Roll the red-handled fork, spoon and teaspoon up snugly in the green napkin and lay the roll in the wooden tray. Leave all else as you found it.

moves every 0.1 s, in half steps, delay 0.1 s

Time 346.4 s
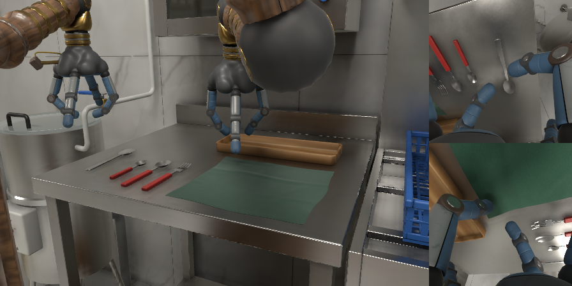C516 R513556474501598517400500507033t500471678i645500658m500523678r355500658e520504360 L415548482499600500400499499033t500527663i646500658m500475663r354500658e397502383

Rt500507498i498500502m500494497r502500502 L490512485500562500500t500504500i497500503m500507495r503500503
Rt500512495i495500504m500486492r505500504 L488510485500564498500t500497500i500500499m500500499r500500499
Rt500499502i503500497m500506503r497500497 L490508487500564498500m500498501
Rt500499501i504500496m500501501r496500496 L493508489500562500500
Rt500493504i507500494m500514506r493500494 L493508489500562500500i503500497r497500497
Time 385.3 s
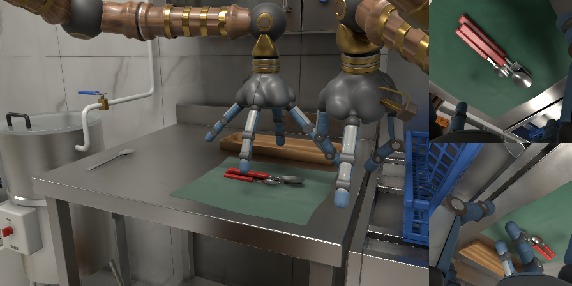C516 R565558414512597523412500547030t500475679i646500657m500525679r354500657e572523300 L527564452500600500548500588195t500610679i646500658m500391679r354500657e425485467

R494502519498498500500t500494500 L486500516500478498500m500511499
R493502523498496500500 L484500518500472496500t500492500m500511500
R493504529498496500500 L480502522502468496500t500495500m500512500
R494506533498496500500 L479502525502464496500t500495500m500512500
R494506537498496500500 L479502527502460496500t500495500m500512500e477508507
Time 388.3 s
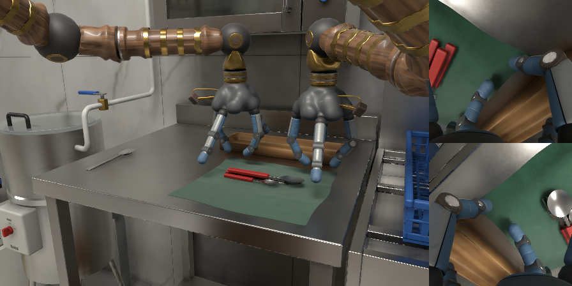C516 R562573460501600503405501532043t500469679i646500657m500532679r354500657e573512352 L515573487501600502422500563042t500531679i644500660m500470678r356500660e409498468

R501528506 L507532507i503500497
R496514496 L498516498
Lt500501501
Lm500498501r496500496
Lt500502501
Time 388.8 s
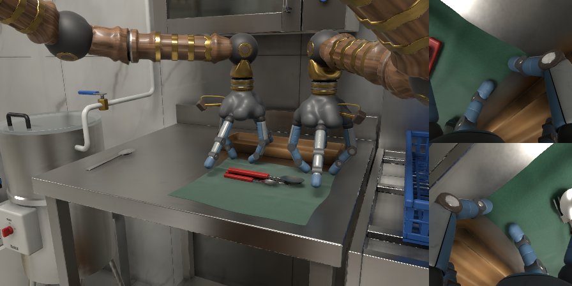C516 R563578461500600500405500532042t500469678i646500657m500531678r354500657e571511357 L517578489500600500422500563040t500530678i644500660m500470678r357500660e416497466

Rm500500501
R498504500t500501501m500499501 Lt500499501i502500498m500500501r498500498
Rt500504501m500496501 Lt500497501m500503501
Lt500497501
Rt500504500m500495500 Lt500496501i503500497m500504501
Rt500505500m500495500 Lt500496500m500504500
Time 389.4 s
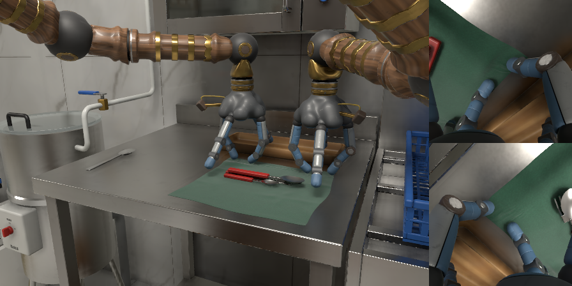C516 R563578462500600500405500532034t500474679i646500657m500528679r354500657e571511358 L518578490500600500422500563034t500526678i642500661m500472679r358500661e416497466

Rm500495500 Lt500496500m500505500
Rt500504500m500501500 L494506501t500496500m500499500
Rt500504501m500501500 Lt500496500m500499500
Rt500504501 Lt500496500
Rt500504500 Lt500497501
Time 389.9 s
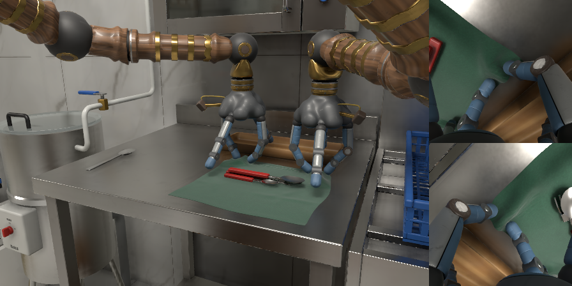C516 R563578462500600500405500532025t500481678i646500657m500526679r354500657e571511357 L518578490501600500422501563026t500519678i642500661m500474679r358500661e416497466

Rt500504500 Lt500497501
Rt500504500 Lt500497501
Rt500504501 Lt500496500
Rt500504501 Lt500496500
Rt500504500 Lt500496500
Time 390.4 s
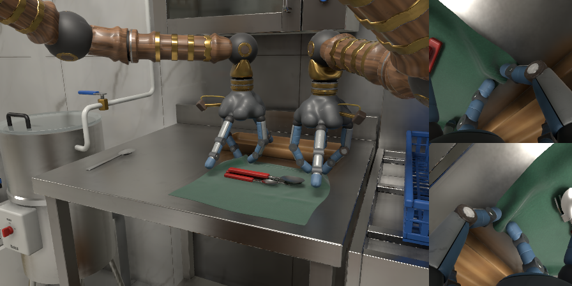C516 R563578462500600500405500532017t500489678i646500657m500526679r354500657e571511357 L518578490500600500422500563019t500512678i642500661m500473679r358500661e416497466

Rt500504500 Lt500497501m500499501
Rt500504501 Lt500497501
Rt500504502 Lt500496501
Rt500505500m500494498 Lt500495501
Rt500509492i495500504m500481491r505500504 Lt500495499m500507497
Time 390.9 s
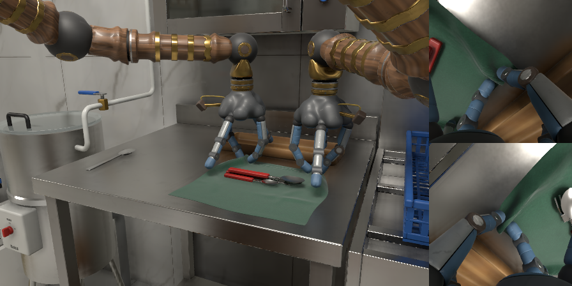C516 R563578462500600500405500532009t500498679i646500657m500527679r354500657e571511357 L517578490500600500422501563012t500505679i642500661m500473679r358500661e416497466

Rt500516486i493500506m500470483r507500506 Lt500490492i500500499m500519491r500500499
Rt500516486i492500506m500471482r508500506 Lt500484486i497500503m500530483r504500503
Rt500516488i492500506m500473484r508500506 Lt500485488i494500505m500527484r507500505
Ri492500506r508500506 Li494500505r506500504
Ri492500505r508500505 Li493500505r503500502
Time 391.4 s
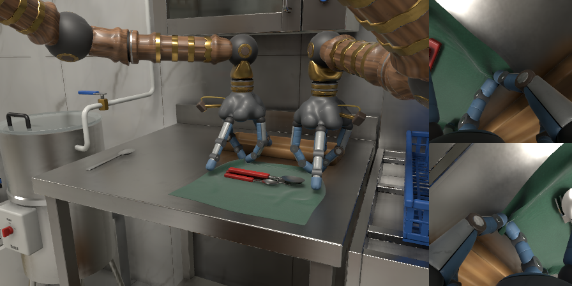C516 R563579462500600500405500532000t500501676i637500664m500520676r363500664e571511357 L518579490500600500422500563000t500499675i638500665m500480676r366500667e416497466

Ri492500505r508500505 Li494500504r500501500
Ri492500505r508500505 Li496500503r498500499
Ri492500505r508500505 Li495500503
Ri491500505r509500505
Ri492500504r508500504 Li499500501
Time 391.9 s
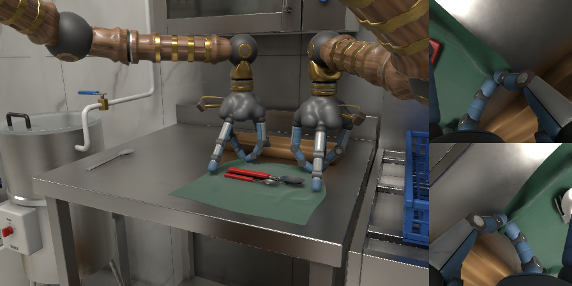C516 R563579462500600500405500532000t500501676i625500672m500520676r375500672e571511357 L517579490500600500422500563000t500498675i629500671m500480676r371500671e416497466

R500496498i494500503r506500503 L496498500i497500501
R498492498i496500502r506500503 L496492500i497500501
R498486496 L494484499i498500501r501500500
R497478490r503500501e508488503 L489476493i495500502
R496474484 L487472487r501500500
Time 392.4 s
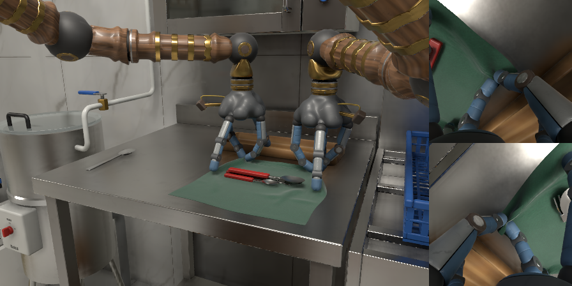C516 R563578462500600500405500532000t500501676i616500677m500520676r383500677e571511357 L517577490500600500422500563000t500499676i624500673m500480676r371500671e415497466

R496474484 L485470488r505500503
R498478486 L487474491i495500502r507500504
L490486497
hold
R502498498 Lr502500501
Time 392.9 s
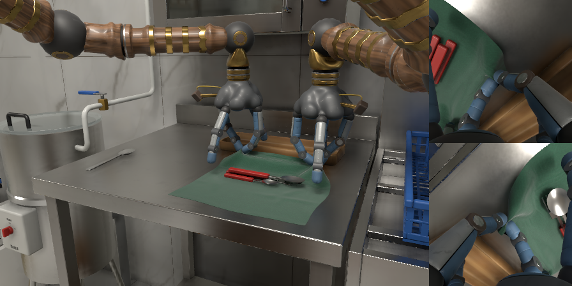C516 R562572459500600500405500532000t500501676i616500677m500520676r385500677e573510355 L515571487501600500422500563000t500498675i616500677m500480676r378500675e412496468

Lr502500501
R499492494502500498500 L491494495502500500500
R494484485508502495500 L486484483508500497500
R489478475511502493500 L479476472515500494500r501500500
R484474466515500490500 L474470463519498492500e455502511
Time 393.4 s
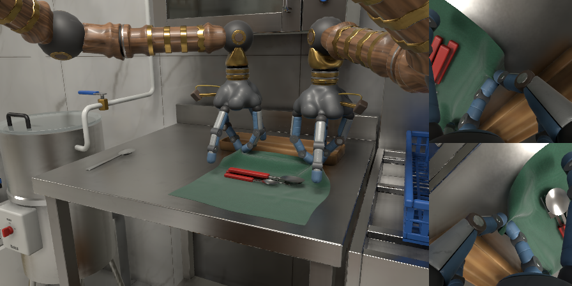C516 R561571458501600503405500532000t500501676i616500677m500520676r385500677e574511352 L514570486502600502422500563000t500498675i616500677m500480676r380500676e409496469

R479474456517500488500 L469470455517498490500r502500500e453504509
R474478449517502490500 L464476448515498492500r503500501e456510505
R472484447513504492500 L463484444513498494500r503500501e464516500
R474492447508506495500 L464494446508496495500e472518497
R474502449504506498500 L466504449502494498500
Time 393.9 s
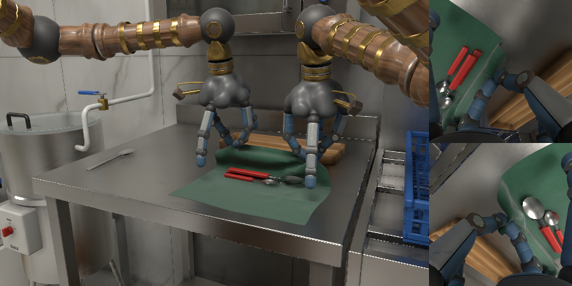C516 R555565447509598518406503534000t500501676i616500677m500520676r385500677e574518335 L508563473510598518421497561000t500498675i616500677m500480676r383500676e396499470

R477510452500506500500 L468512451498494500500
R479514458496508502500 L471514459496494502500
R484514468492508503500 L476516466494494505500
R490510479492506503500 L481516478492494505500
R497504488 L489508489
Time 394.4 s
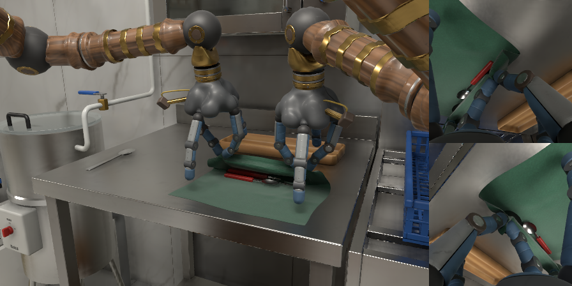C516 R549568435509598518408502539000t500501676i616500677m500520676r385500677e571524326 L501566461510598517418498557000t500498675i616500677m500480676r384500677e391505468

hold
R502498498
hold
Rt500514490i501500499m500475485r498500499 Lt500487490i501500499m500524486r499500500
R499498494t500499496i511500494m500487492r488500494 L492500497t500502497i512500494m500513493r488500494
R497498490t500479502i524500485m500503500r479500489 L489500493t500524504i517500491m500497500r480500489
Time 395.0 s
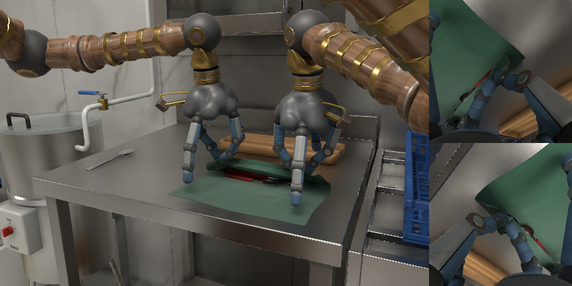C516 R548569434508598516409501540000t500501676i617500677m500520676r384500676e571524326 L500567459509598515417499556000t500499675i616500676m500480676r383500676e391506468

R494498487t500471504m500511503r481500489 L489500489t500531504i523500486m500489503
R490500483t500474504i516500489m500515505r484500489 L488500483t500526504i516500489m500485505r484500489
R488500479t500485502i509500493m500510503r493500494 L488502479t500513501i514500489m500490503r487500490
R485500477t500494500i507500495r494500495 L485500477
R483498476t500498500r495500496 L483498474
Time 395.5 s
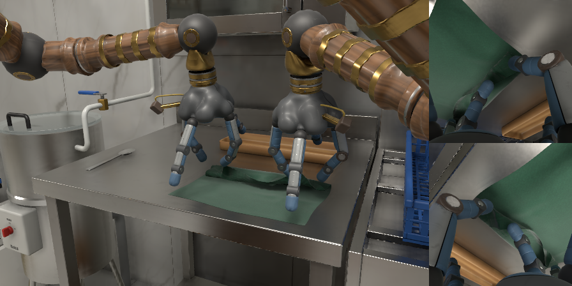C516 R546569430509598516409502541042t500469679i643500660m500531679r361500664e570526323 L497568455509598515417499556042t500531679i643500660m500469679r357500660e390508467

R483498474498502500500e503498488 L483498474500498500500e496502498
R485496476498506502500r495500496e509492491 L483498478498494500500e496504498
R487494475498512504500r496500496e511488491 L484498480496488500500e495510494
R485494470498518504500e515484488 L479498476496482498500
R482494466498522504500e519478486 L475498475496478498500
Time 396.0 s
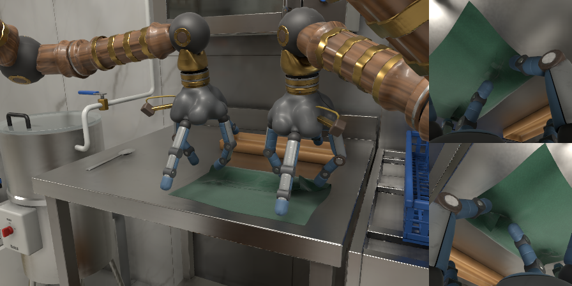C516 R543569423508599515412500547043t500468679i646500657m500531679r356500659e571525318 L493568449508599514413500550043t500532679i646500657m500469679r354500658e388510466

R482492464498522504500e519476486 L473498473496478498500
R482494468498520504500e519474488 L477498474496480498500
R485496476498514504500e515480492 L482500480496486500500e494504499
R492496485498508502500e512486497 L489500489498490500500e499490506
R495498492498504502500e504494502
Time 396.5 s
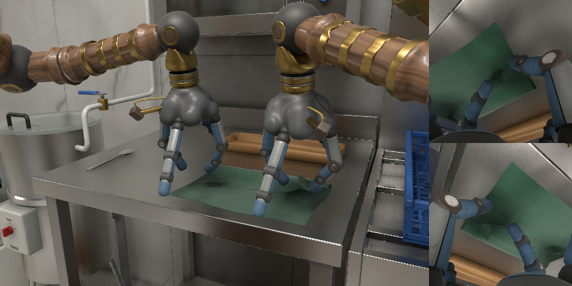C516 R539568415507599513421498562043t500468679i646500657m500531679r354500658e576519313 L487568443507599512406502534043t500532679i646500657m500469679r354500658e384514463

L496498498
hold
hold
hold
R484508486496500500500 L492510483496500502500
R472518469494500503500e508488495 L486520467492500505500
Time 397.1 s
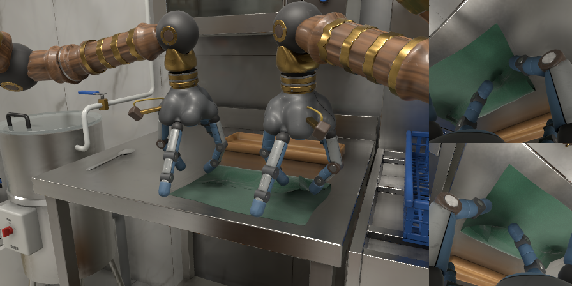C516 R539568414507599512422498563043t500468679i646500657m500531679r354500658e576519312 L487568442506599512405502532043t500532679i646500657m500469679r354500658e384514463

R463528458492500505500e517476492 L483530458491500505500
R463534454491500505500e507490489 L483536458491500505500
R473536471492500505500 L487536473494500503500
R489532489 L493532489
R496520496 L498520498
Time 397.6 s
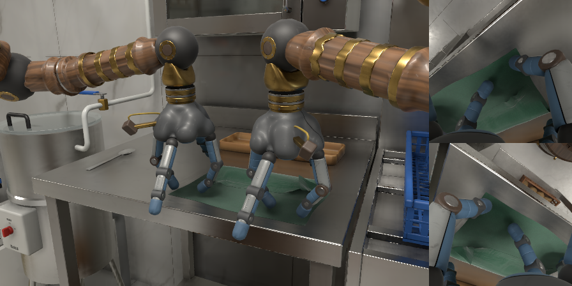C516 R531576405503600505422499563043t500468679i646500657m500531679r354500658e577517309 L484576433502600505405501532043t500532679i646500657m500469679r354500658e383519460

hold
hold
Rt500499501
Rt500501501m500498500 Lt500499501m500502501
Rt500503501m500496500 Lt500497501m500504501
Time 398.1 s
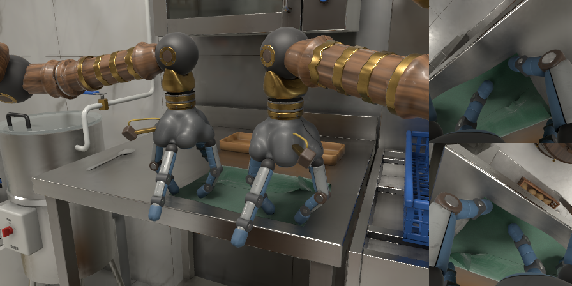C516 R531578404503600505422499563041t500470678i646500657m500531679r354500658e577518309 L484578433502600505405500532041t500530678i646500657m500469678r354500658e383520459

Rt500503501 Lt500497501
Rt500503501m500496500 Lt500496501m500505500
Rt500503501m500495500 Lt500496501m500506500
Rt500503501 Lt500496501m500506500
R498504500t500504501m500495500 Lt500496501m500506500
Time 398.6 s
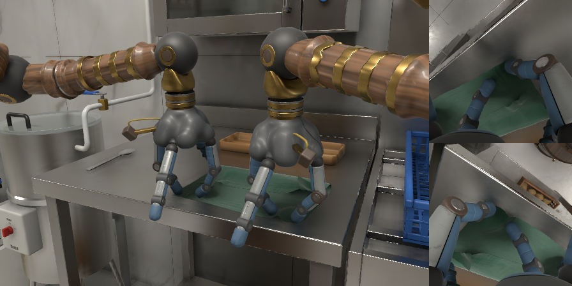C516 R531578404503600505422499563030t500477678i646500657m500526679r354500658e577518309 L484578433503600505405501532029t500522679i646500657m500474679r354500658e383520459

Rt500504501m500495500 Lt500496500m500507499
Rt500504501m500499500 Lt500495500m500507499
Rt500504500 Lt500496500m500502499
Rt500505500 L494506501500500502500t500496500
Rt500504501 Lt500496500
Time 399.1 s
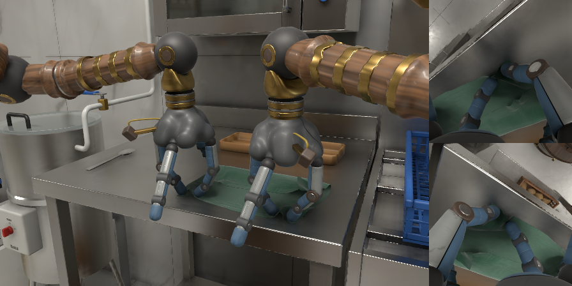C516 R531578404502600505422499563020t500485678i646500657m500525679r354500658e576518309 L484578433503600505405502532017t500514678i646500657m500477679r354500658e383520459

Rt500504501 Lt500497501
Rt500504501 L496506500t500497501m500501500
Rt500504501 Lt500497501
Rt500504501 Lt500496501
Rt500505502 Lt500496501
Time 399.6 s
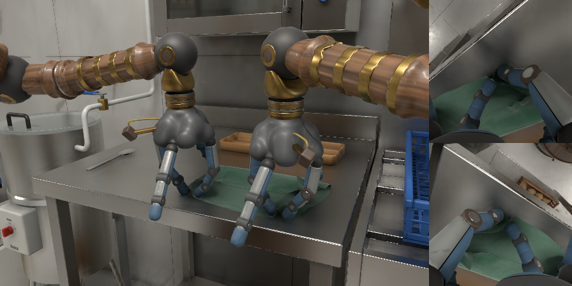C516 R531578404502600505422499563010t500496679i646500657m500525679r354500658e576518309 L484578433503600504405502532009t500506678i646500657m500477679r354500658e383520459

Rt500505499i499500501m500492497r501500501 Lt500496502
Rt500510492i495500504m500479490r506500505 Lt500494496i497500503m500513494r501500501
Rt500516485i493500506m500468481r508500506 Lt500488489i493500506m500525486r505500504
Rt500516486i492500506m500469481r508500506 Lt500483485m500534479r509500507
Rt500516488i492500506r508500506 Li492500506r508500506
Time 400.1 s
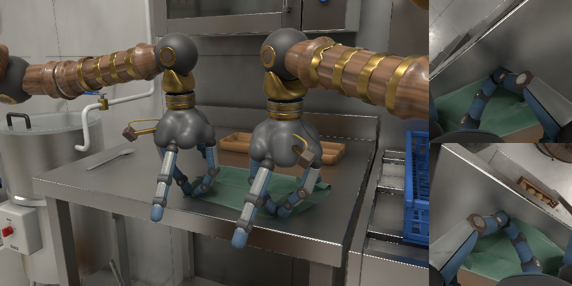C516 R530579405502600505422498563000t500501676i641500662m500520677r361500663e576518309 L484578433503600504405502532000t500499676i642500661m500480677r358500661e383520459

Ri492500506r508500505 Lt500484488i492500506r508500506
Ri492500505r508500505 Li492500506r508500506
Ri492500505r508500505 Li492500505r508500505
Ri492500505r507500504 Li492500505r508500505
R502496498i492500505r507500504 L494496503i492500505r508500505
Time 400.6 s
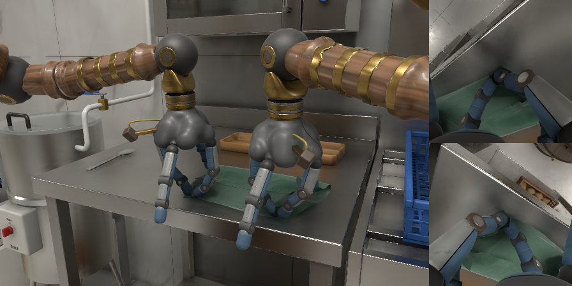C516 R530579404502600505422498563000t500501676i627500671m500520677r373500671e576518309 L484578433503600504405502532000t500499676i629500670m500480677r372500671e383520459

R502488498i491500505r507500504 L494490503i492500505r509500505
R504482502502500498500r506500503 L494484505504500500500i493500504
R506478503504500496500i495500502r506500503 L495480509506500499500
R509476505504500496500i496500501r505500503 L495480511506500499500r503500501
R509476505506500495500i497500501 L495480513506500497500i498500501r503500501
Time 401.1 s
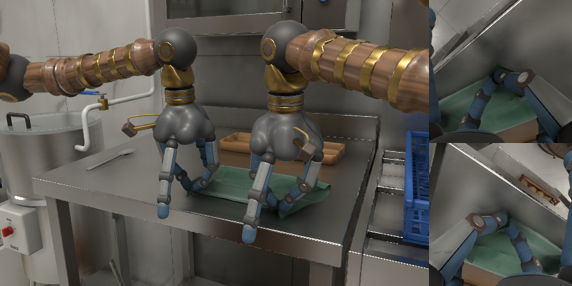C516 R531575405503600507422498563000t500501676i618500676m500520677r382500675e577517309 L484575434504600507405502533000t500499676i620500676m500481677r380500676e383519460

R509478505506500495500 L495480513506500497500r503500501
R508480503504500496500 L495482511506500497500m500530481r502500501
R508486501 L495488509i499500500
hold
L494498505i499500500
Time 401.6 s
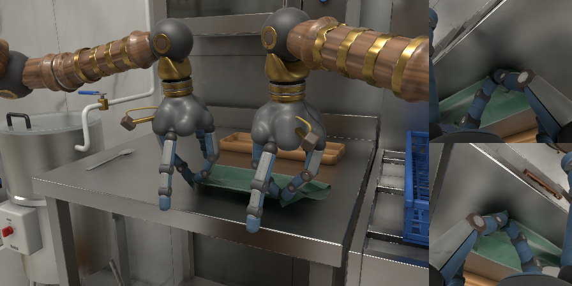C516 R532571407505599510422497562000t500501675i616500677m500521677r384500677e578515309 L485571436507599510406503533000t500499676i618500676m500480677r384500677e382518461

Li497500501
R506496499502502496500 L494496505502498502500
R511482509506502495500 L499484512506498499500
R516466520507500493500 L504472522510500497500
R521454530511500491500 L510460531513500494500e508468521
R524448538513500490500 L513454541515502494500
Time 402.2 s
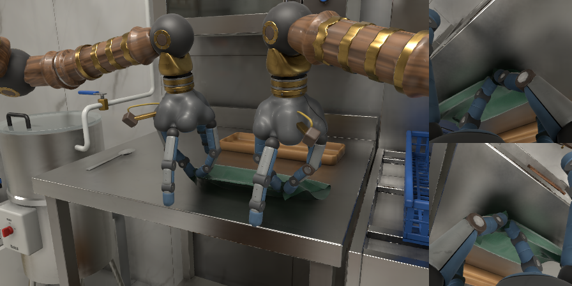C516 R534566411507599515422496562000t500501675i616500677m500521677r384500677e580513311 L487567438509599514406504533000t500499676i615500677m500480677r384500677e384514464

R529452545511494491500 L518456548514504496500
R534460553509490489500 L520464552512508497500
R537472558505486489500 L523472558510514499500
R539480560503484492500 L525480560508516503500
R539488560501482492500 L525490562507518505500
